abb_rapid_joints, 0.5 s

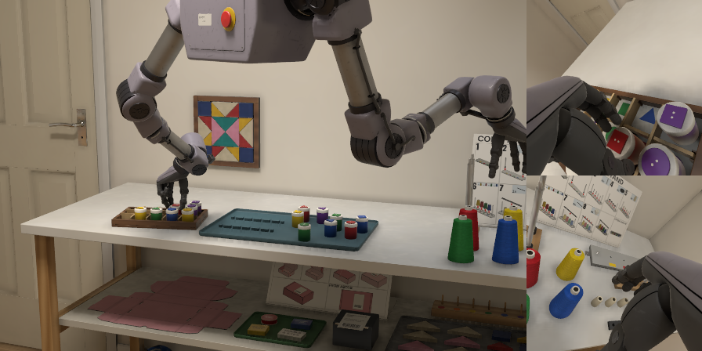R joints 18 -1 95 -1 -76 0, 576 -268 262, 0 0 -100, 100 0 0, 96, tips 15 -12 123, 26 105 124, 5 106 125, -16 106 122, -40 102 103. L joints -24 37 74 -1 -59 112, 196 654 57, 0 0 -100, 14 -99 0, 44, tips 15 -17 125, 23 -77 126, 5 -76 125, -11 -40 65, -27 -38 59. Torso joints 738. Base. Camera -960 -1298 610, 60 78 -20, 79 -61 0
T_ROB_R: MoveAbsJ [18.1,-0.5,95.2,-0.5,-76.3,0.0], vmax, fine, tool0;
T_ROB_R: g_MoveTo 96.0;
T_ROB_R: Set_thumb [15.0,-12.0,123.1];
T_ROB_R: Set_index [25.9,105.4,124.4];
T_ROB_R: Set_middle [5.0,106.3,125.3];
T_ROB_R: Set_ring [-16.1,106.2,121.7];
T_ROB_R: Set_little [-39.7,102.0,103.2];
T_ROB_L: MoveAbsJ [-24.4,37.1,74.2,-1.3,-59.5,111.9], vmax, fine, tool0;
T_ROB_L: g_MoveTo 44.1;
T_ROB_L: Set_thumb [14.6,-17.2,124.6];
T_ROB_L: Set_index [23.2,-76.6,125.6];
T_ROB_L: Set_middle [5.0,-76.1,125.2];
T_ROB_L: Set_ring [-11.4,-40.5,65.2];
T_ROB_L: Set_little [-27.0,-37.6,59.0];
Set_torso [738.4];
Set_base [0.0,0.0,0.0];

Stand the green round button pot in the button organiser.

T_ROB_R: MoveAbsJ [18.1,-0.5,95.3,-0.5,-76.3,-0.1], vmax, fine, tool0;
T_ROB_L: MoveAbsJ [-32.8,39.7,89.8,-3.2,-61.6,108.0], vmax, fine, tool0;
T_ROB_L: Set_thumb [14.6,-16.8,124.6];
T_ROB_L: Set_index [23.5,-76.7,125.6];
T_ROB_L: Set_middle [5.0,-75.8,125.1];
T_ROB_L: Set_ring [-11.5,-40.3,65.7];
T_ROB_L: Set_little [-27.3,-37.4,59.7];
